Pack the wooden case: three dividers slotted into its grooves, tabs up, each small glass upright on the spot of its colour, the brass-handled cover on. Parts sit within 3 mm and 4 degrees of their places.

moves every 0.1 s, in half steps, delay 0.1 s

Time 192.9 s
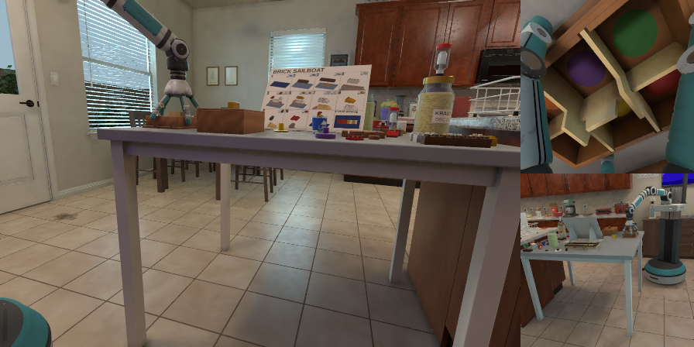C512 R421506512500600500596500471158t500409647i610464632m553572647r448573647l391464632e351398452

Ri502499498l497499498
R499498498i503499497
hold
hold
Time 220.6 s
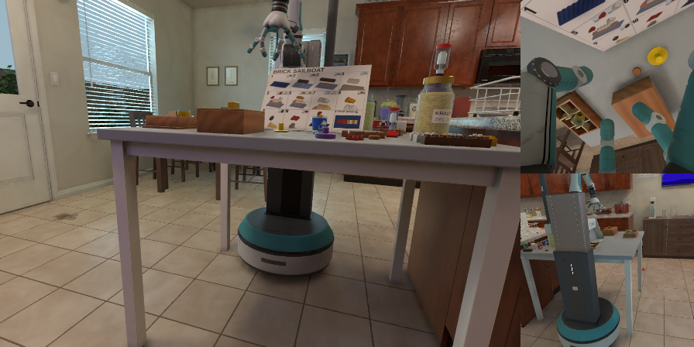C512 R513439529489599506471503404060t500462646i613464629m523531646r478531647l388464630e536331613

R615454524501512497500
R618456526501512497500
R618458527501512497500
R617462530501510497500
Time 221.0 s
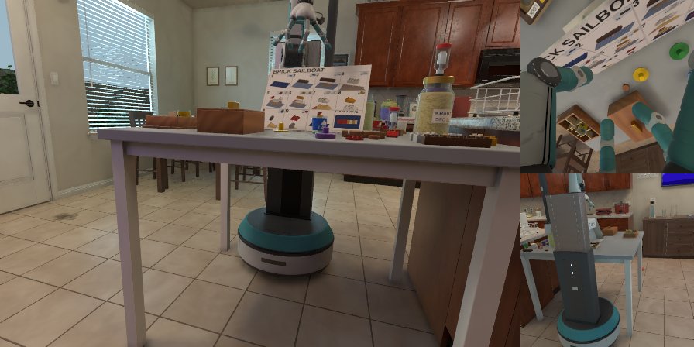C512 R538430534490599508462503407060t500462646i613464629m523531646r478531647l388464630e541329623

R618468532503510497500
R617476536503510497500
R619486540501510497500
R619494546501510497500
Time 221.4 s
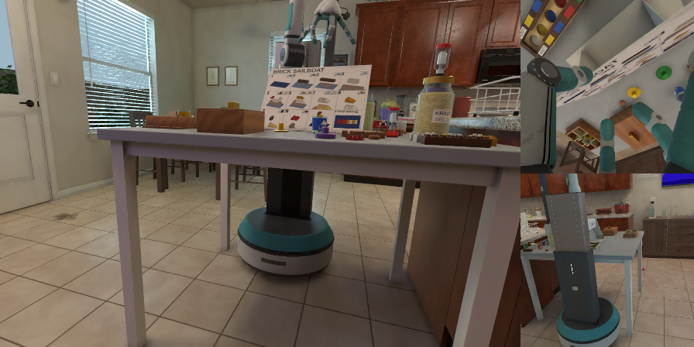C512 R567424543491599509455504411060t500462646i613464629m523531646r478531647l388464630e543328629

R619502546501510497500
R618508545501510497500
R618518538501514497500
R620530531501518497500
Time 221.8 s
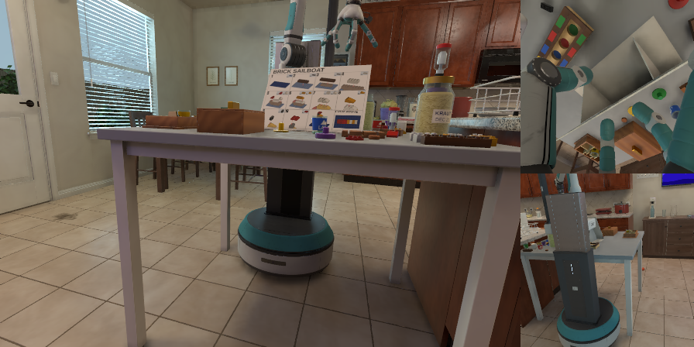C512 R593426552492599510447505415060t500462646i613464629m523531646r478531647l388464630e547329627

R618542519502524499500
R613554508500528500500
R610564499500528500500
R605572496500528500500
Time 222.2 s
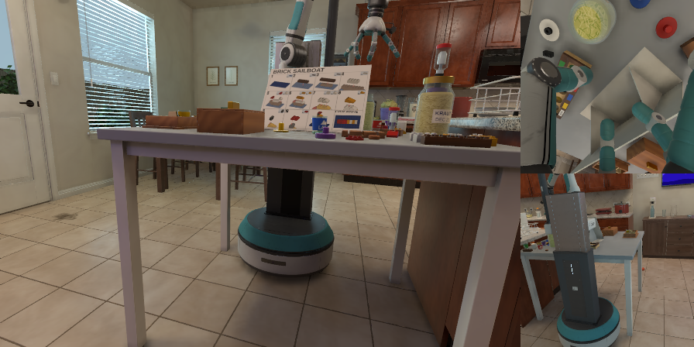C512 R615435555493599512434504425060t500462646i613464629m523531646r478531647l388464630e555331619

R600578500500526500500
R598582505497522499500
R592586514497516499500
R585592518499512498500
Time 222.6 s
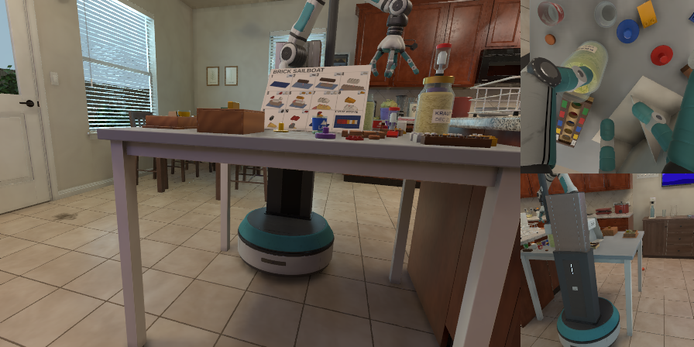C512 R636452555494599512422503438060t500462646i613464629m523531646r478531647l388464630e572339608

R571602521
R555612523
R535612521499496498500
R518604519499494498500
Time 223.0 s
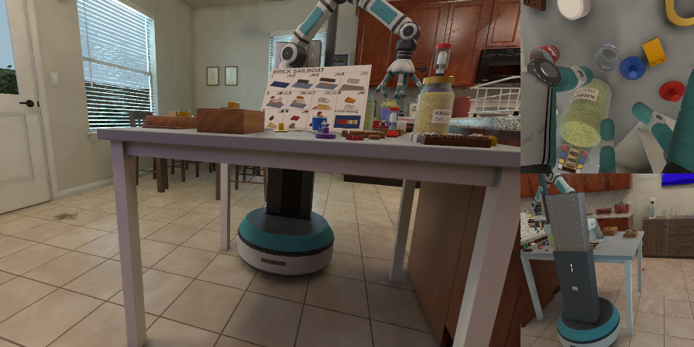C512 R650475560494599513420503441060t500462646i613464629m523531646r478531647l388464630e587350601

R503582514501494496500
R496556508
R495528504499498498500
R497510503
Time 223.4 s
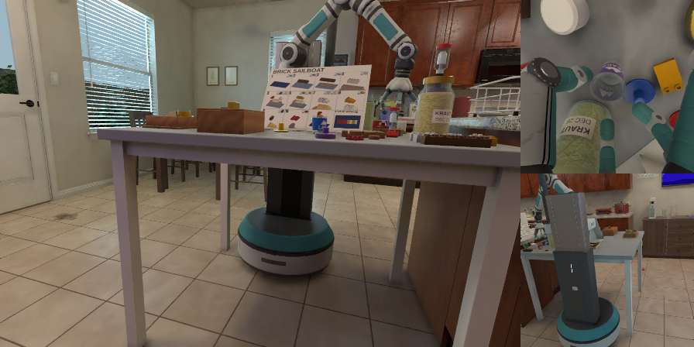C512 R652491562495599513422504438060t500462646i613464629m523531646r478531647l388464630e594358597

hold
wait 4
R496498501
hold
hold
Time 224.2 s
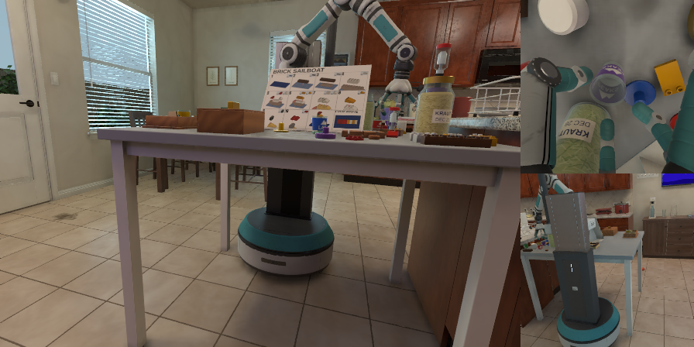C512 R651491562495599513422504437060t500462646i613464629m523531646r478531647l388464630e595358597

hold
R496510499
R493522498t500501500m499499500r501498500
R494526500t500504500m497496500r503496500
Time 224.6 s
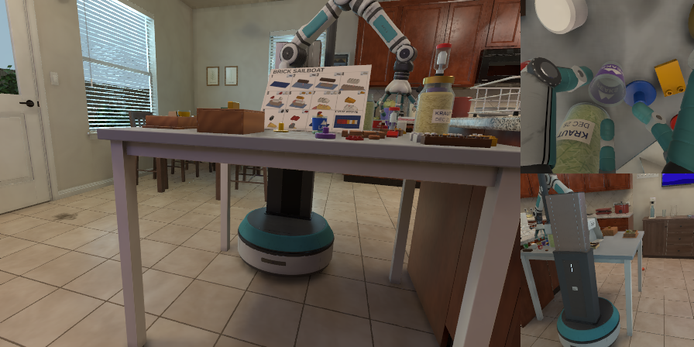C512 R651493562495599513422504437060t500462646i613464629m523531646r478531647l388464630e595358597

R498522501r503496500
R498518501t500504500m497496500r503496500
R498512501t500504500m497496500r503496500
R498506501t500504500m497496500r503496500
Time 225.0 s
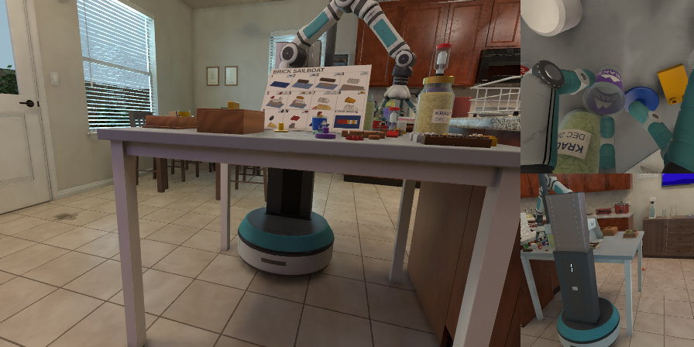C512 R651498562495599513422504437050t500466646i613464629m520527646r481526647l388464630e597361595

Rt500504500m497496500r503496500
Rt500499500m497496500r500499500
Rm497496500
Rm497496500
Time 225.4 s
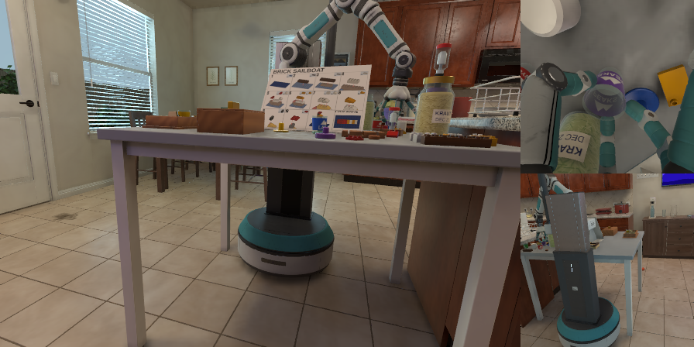C512 R651499562495599513422504437044t500468647i613464629m517523647r482525647l388464630e597362595

Rt500504499m500499499r503497499
Rt500509497i496501503m499498498r505494497l503501503
Rt500512496i494502505m497496497r506492496l506502505
R498494501t500510496i494502505m496495497
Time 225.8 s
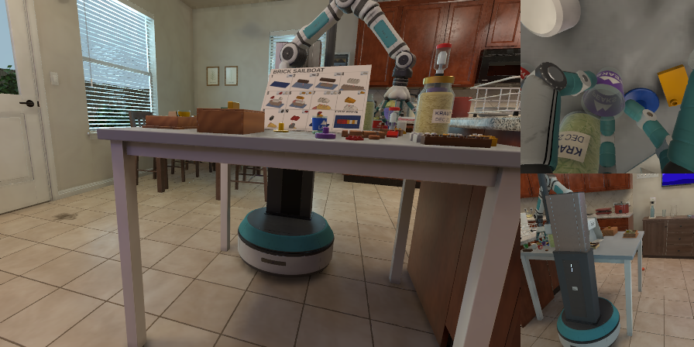C512 R651499562495599513422504437042t500469646i611464631m516522646r484524647l389464631e597362595

R498480501t500508497i494502505r504492497l506502505
R499460498i494502505l506502505
R498430490500504500500i494502504r503491497l506502504
R498404475500508500500i494502504l506502504
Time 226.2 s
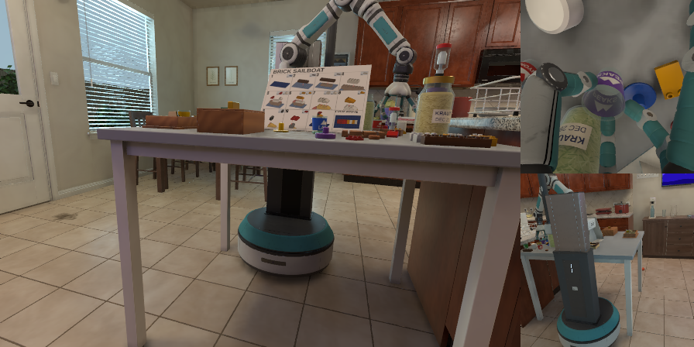C512 R651493561495599513422504438041t500470646i604466637m516522646r484524647l396467637e595360596

R492390460498510501500i494502504l507502504
R483388453498512501500i493502504m497495498l507502504
R462392454498512501500i493502504l507502504
R441400460i493502504l507502504
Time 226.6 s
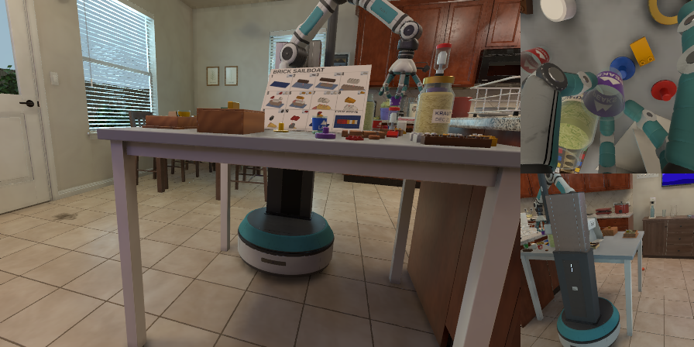C512 R648470552496599512417504444041t500470646i596469641m515522646r483523647l404469641e587351599

R418412474499500498500
R401424491499494498500i496501502r504491496l504501502
R395432508497490497500
R395434521497488497500
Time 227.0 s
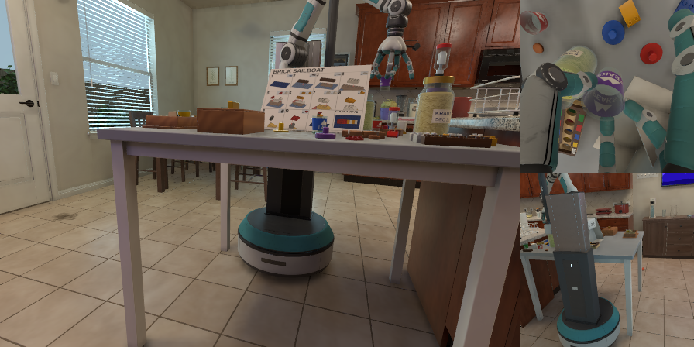C512 R630451547498599511418504443041t500469646i591470644m515522646r483523647l410471645e572340604

R402430535497488497500
R410422545497490497500
R417416547497492497500
R418414542497492497500
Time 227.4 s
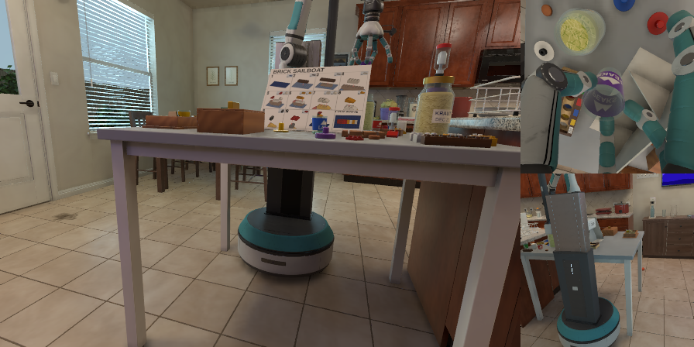C512 R609436555501600508423506437041t500469646i590471645m515521646r483523647l410471645e553330620

R410418522
R402428499497498499500
R394444477497500497500
R388456462
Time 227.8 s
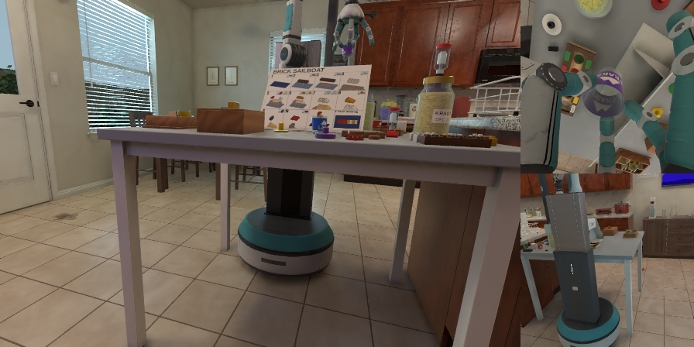C512 R586418557504600505425506435041t500469646i590471645m515521646r483523647l410471645e538328641

R387468452499504498500
R387478447497508499500
R385488446497510499500
R384498448498514501500t500509497m498496499r503491497
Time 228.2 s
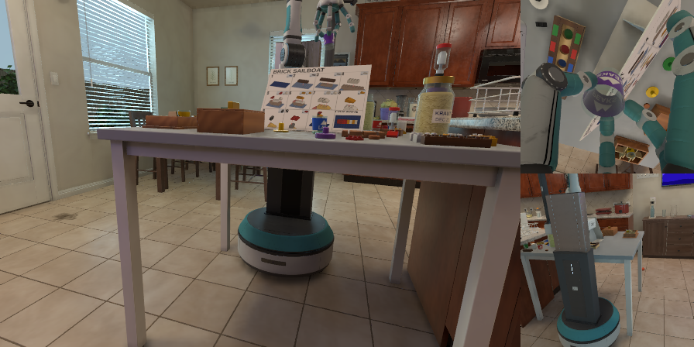C512 R565413547506600504422507437041t500469646i590471645m515521646r483523647l410471645e539328642

R384508448498520501500
R382516451498524501500
R381524454500528500500
R383532457500532500500
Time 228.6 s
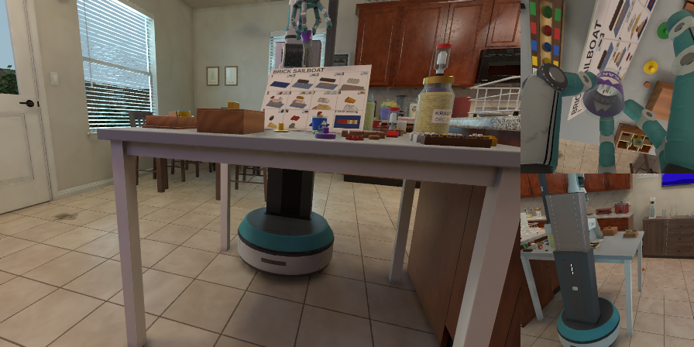C512 R540415536508600502414508450041t500469646i590471645m515521646r483523647l410471645e541328635

R384538461500536500500
R383542466500540500500
R385548471500544500500
R386552473500546500500
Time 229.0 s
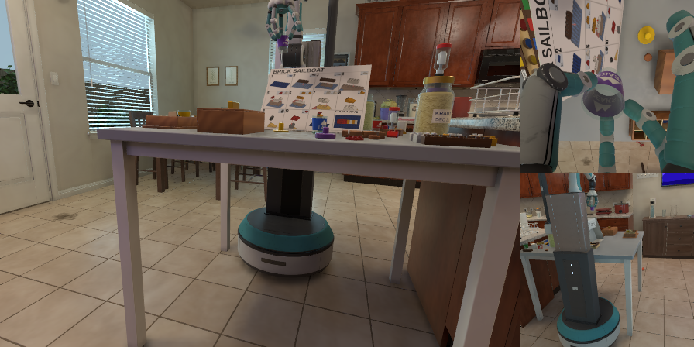C512 R515424528509600501403509476041t500469646i590471645m515521646r482523647l410471645e537329622

R386554477502548499500
R385556482502550499500
R386558486502554499500
R386558490504556499500m498495498r503490496
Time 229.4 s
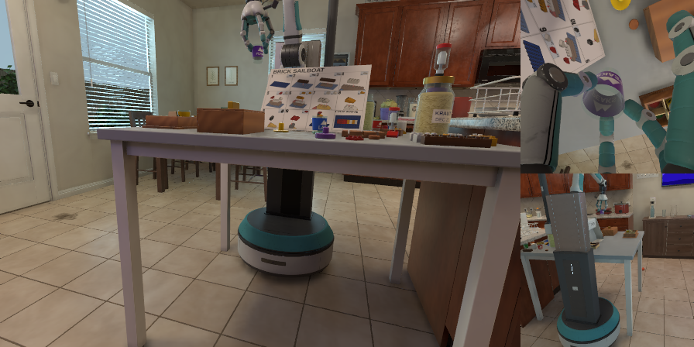C512 R488437523511599499402511518041t500469646i590471645m515521646r482523647l410471645e525335607

R387558492504556499500
R387558492504556499500
R387556492504556499500
R385554493504556499500
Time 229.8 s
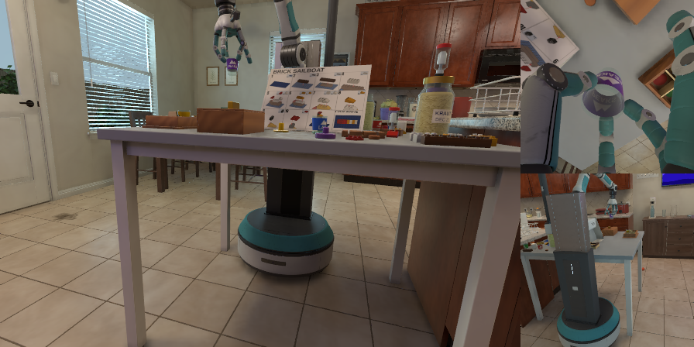C512 R463449521513599498418512557041t500469647i590471645m515521646r482523647l410471645e511343596

R384552491506556498500
R385550488506556498500
R387552488506554500500
R389552487506554500500
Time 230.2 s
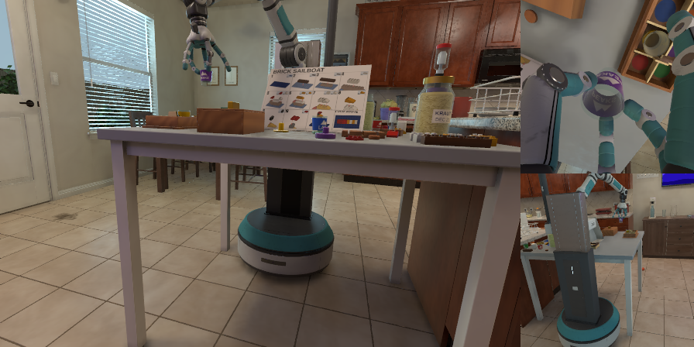C512 R438460519514599497449509585041t500469647i590471645m515521646r482523647l410471645e495358588

R391556486504554499500
R399560485504552499500
R416558486504546501500
R436552487504538501500
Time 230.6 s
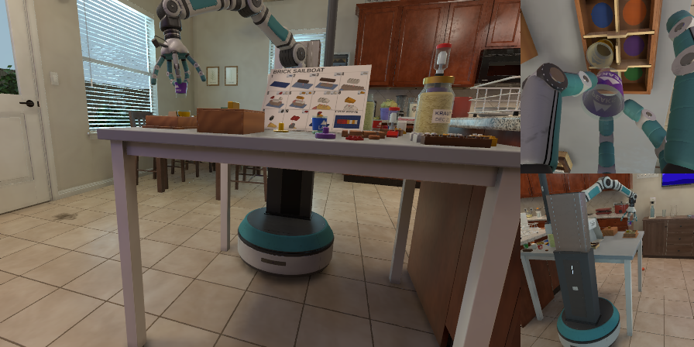C512 R418471516514599496481506598041t500469647i590471645m515521646r482523647l410471645e483374584

R461536491503526501500
R479522495503516501500
R493508498
hold
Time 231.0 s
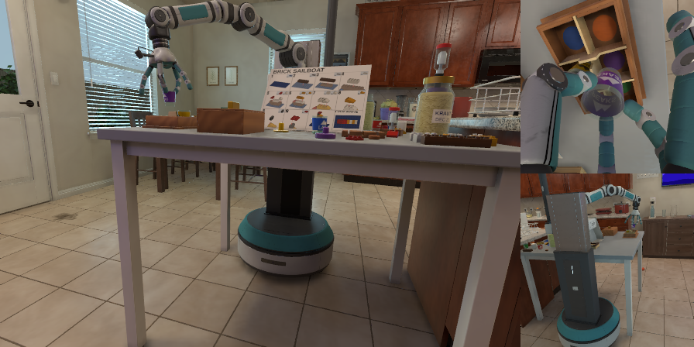C512 R410479514514599497498504600041t500469647i590471645m515521646r482523647l410471645e477390581

hold
R503498501498500501500
hold
hold
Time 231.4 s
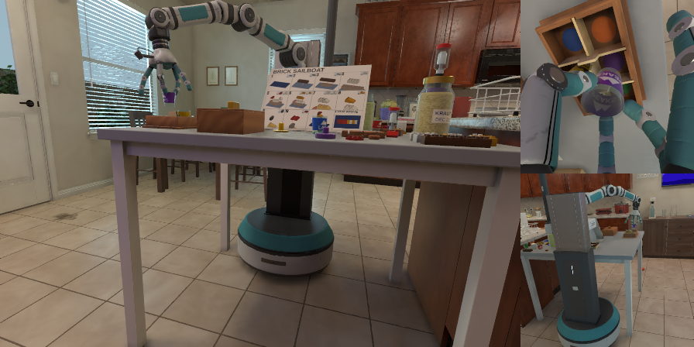C512 R410479514513599496498504600041t500469647i590471645m515521646r482523647l410471645e476390581

R503496501
hold
R504496501
R507496502
Rm499496498r504491496
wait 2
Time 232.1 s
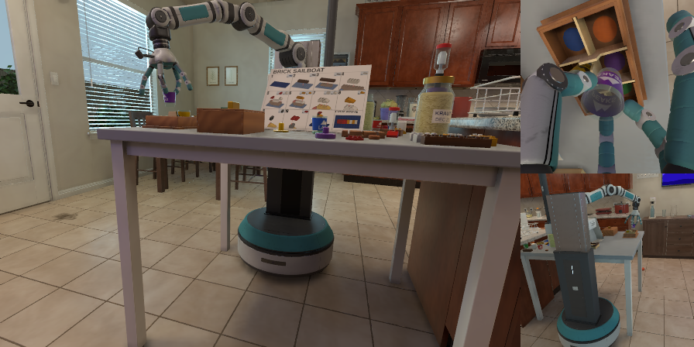C512 R410479514513599496498505600041t500469647i590471645m515521646r482523647l410471645e477389581

R501512504
R502530506
R502550506499500498500
R501558504
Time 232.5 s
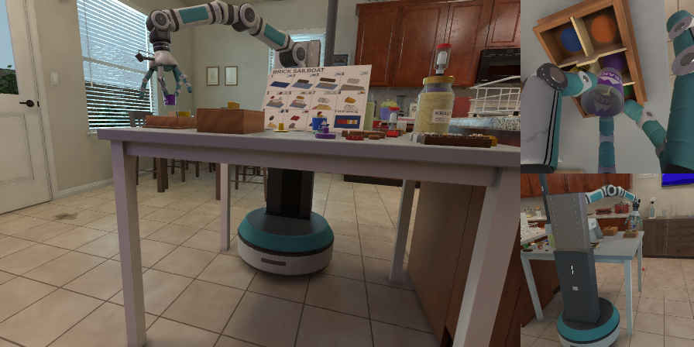C512 R410484514514599496498504600041t500469647i590471645m516521646r482523647l410471645e476393581

R501556504
R501544502t500507497m499497499r503493497
R503528501t500502499m500499500r501498499
R503516503t500499500m500501500r499500500
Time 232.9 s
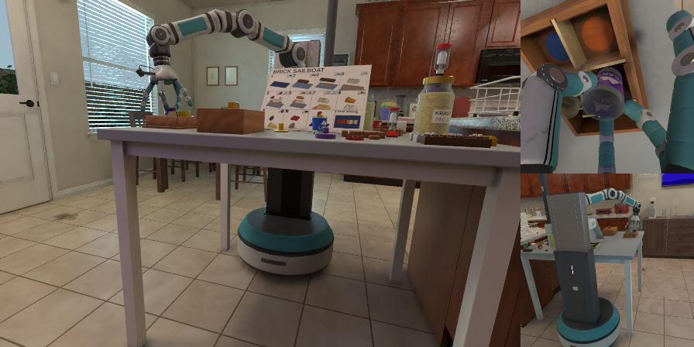C512 R410494515514599496498505600041t500469647i590471645m516521646r482523647l410471645e475398580

R503506501r499501500
Rt500499500m501501500
Rm501501500r499501500
Rt500497500m502503500r498502500
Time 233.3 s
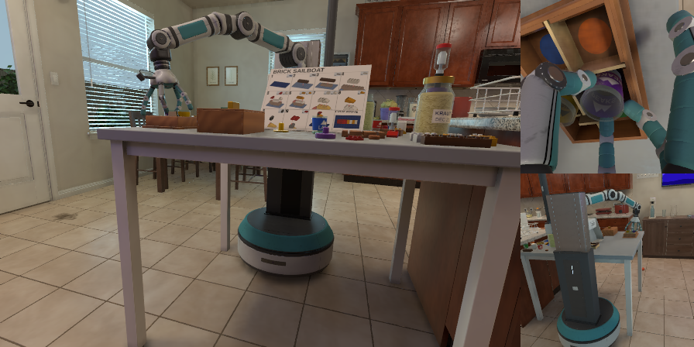C512 R410497515514599496498505600045t500467647i590471645m516522646r481524647l410471645e474400580

hold
R503494503t500499500i505498497m503503500r499502500l495498497
R503484503t500501500i511496494m502503500l488496493
R503472501t500501500i513496492m502503501r500502500l484495491
R513464500498496501500t500497500i513496492m504505501r498504500l485495490
